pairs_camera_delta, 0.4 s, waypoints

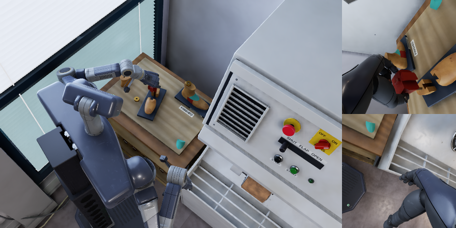R 14 337 1458, -39 66 64, 71 -23 67, 96, tips 15 -12 123, 21 106 124, 4 106 125, -13 107 122, -28 104 102. L -96 -163 1803, 13 8 99, -93 -34 15, 28, tips 15 -16 124, 15 -75 125, 6 -44 63, -10 -42 56, -22 -41 51. Base. Camera 1666, 6 -50 -86

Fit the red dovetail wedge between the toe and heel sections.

R: position x=+0 y=+0 z=+0 | L: position x=-4 y=+35 z=+58 rotation rx=-0.1 ry=+0.0 rz=+0.2 grip=-15 thumb thumb_x=+1 thumb_y=-18 thumb_z=-3 index index_x=+2 index_y=+17 index_z=-3 ring ring_x=+0 ring_y=+0 ring_z=+0 little little_x=+0 little_y=+0 little_z=+0 | base forward=+0 left=+0 turn_left=+0.0
